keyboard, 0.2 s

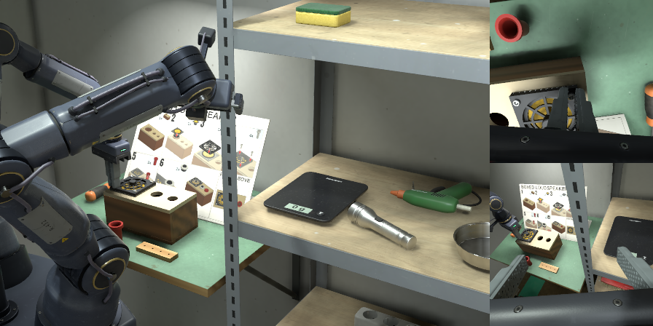R -77 395 1216, 7 50 87, 99 9 -13, 110. L -358 753 1668, 0 100 0, -71 0 71, 8. Base. Camera 876, -1 39 92, 100 2 0

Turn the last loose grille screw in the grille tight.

L> e24 x8
